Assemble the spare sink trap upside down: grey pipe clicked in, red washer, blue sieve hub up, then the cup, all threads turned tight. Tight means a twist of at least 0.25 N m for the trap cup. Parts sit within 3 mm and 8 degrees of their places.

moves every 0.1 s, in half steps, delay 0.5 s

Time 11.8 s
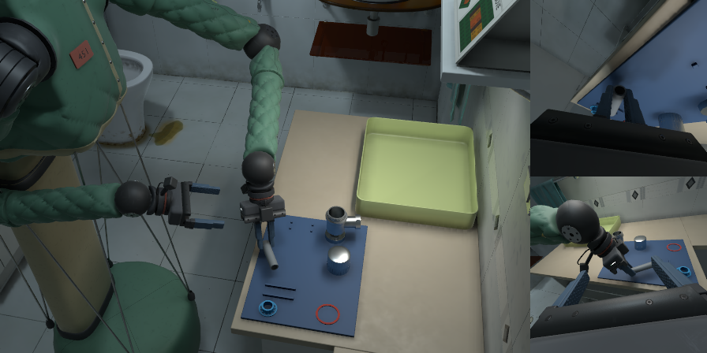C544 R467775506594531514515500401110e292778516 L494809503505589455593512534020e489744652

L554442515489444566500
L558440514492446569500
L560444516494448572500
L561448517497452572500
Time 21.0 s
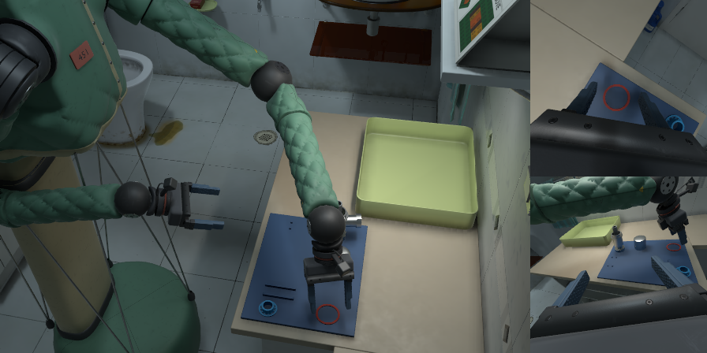C544 R467775506594531514515500401110e292778516 L533808452506590456401500487073e497741597

L498496504
L499494506
hold
hold
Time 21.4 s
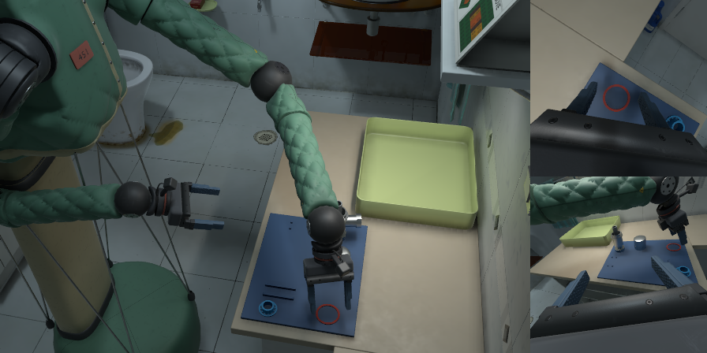C544 R467775506594531514515500401110e291778516 L533808452506590456401500487073e497742596

hold
L495516504
L495536507
L495542507
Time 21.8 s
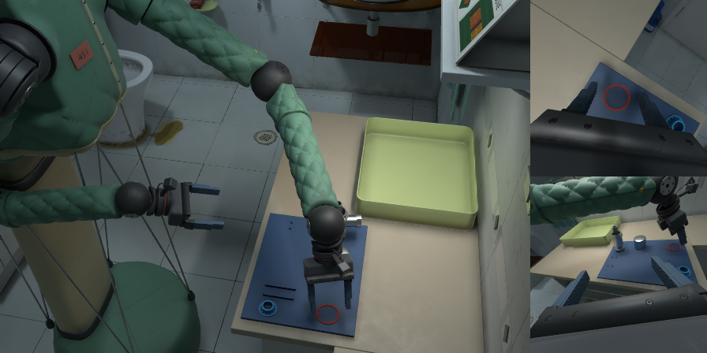C544 R467775506594531514515500401110e292778516 L533808452506590456401500487073e497741597

L497534505502502499500
L495522504
L498512504
hold
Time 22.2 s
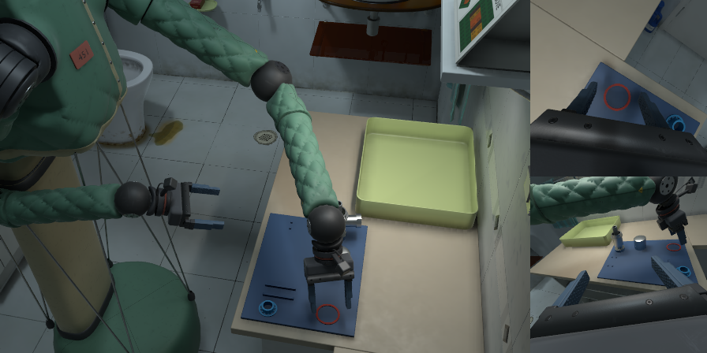C544 R467775506594531514515500401110e292778516 L533809452506589456401500487073e497742597

L498504504500500500483
hold
hold
R498498501
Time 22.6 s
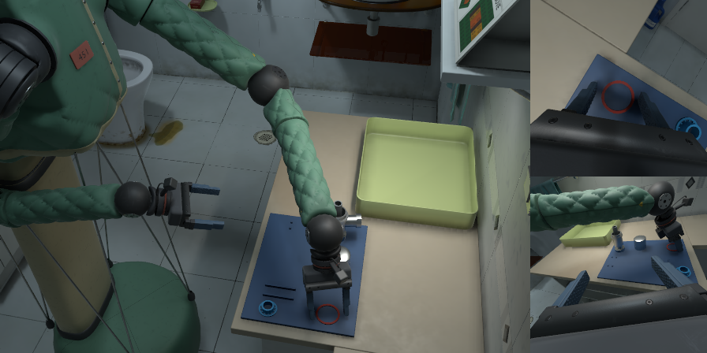C544 R467775506594531514515500401110e292778516 L532817453506590456401500488073e495745596

hold
hold
L502480509502498499500
L502454519502494499500
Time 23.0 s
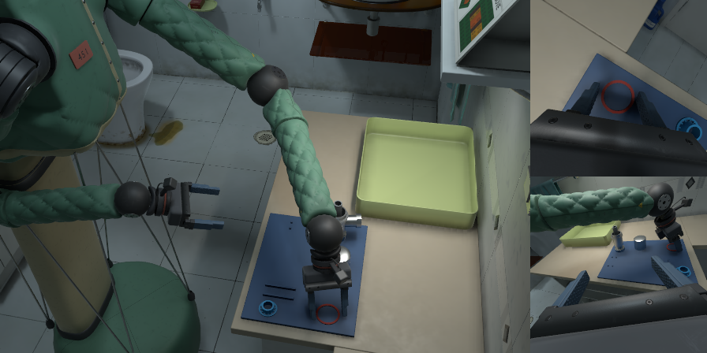C544 R467775506594531514515500401110e292778516 L532817453505590456401500488058e495745596

L506428545500490500500
L507422572501486502500
L511424589501484502500
L511428592500484500500
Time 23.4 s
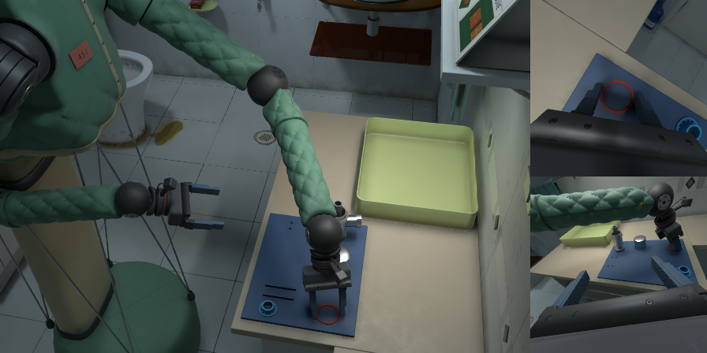C544 R467775506594531514515500401110e292778516 L532817453505590456401500488058e495745596

L511434595500482500500
L512436594500482500500
L513440598500482500500
L513444598500484500500
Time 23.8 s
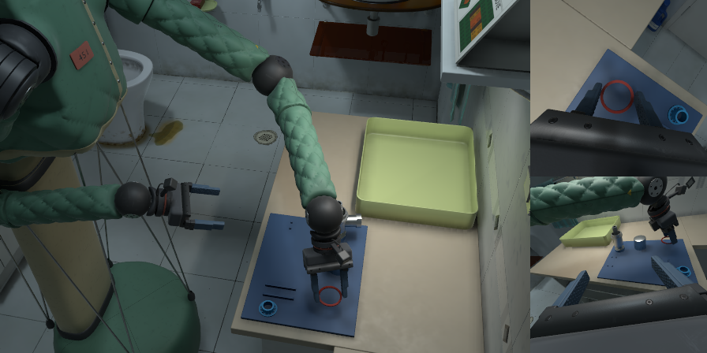C544 R467775506594531515515500401110e291778516 L534806462508590457402500481058e499741607

L514448602500484500500
L513454601498484501500
L514464599498484501500
L512480591500486500500
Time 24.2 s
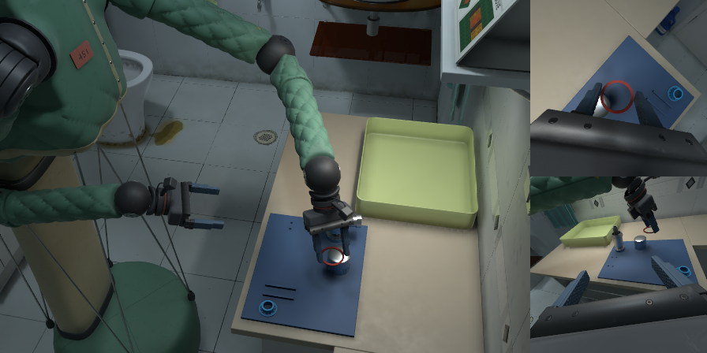C544 R467775506594531514515500401110e291778516 L537791482514590459405500468058e501737627

L507502562500490500500
L505520535500492500500
L500520513
L500512503
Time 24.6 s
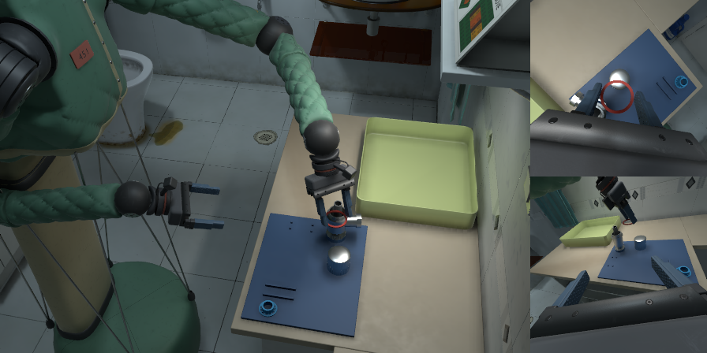C544 R467775506594531514515500401110e291778516 L540781503519590460410500457058e499733647

hold
hold
hold
hold
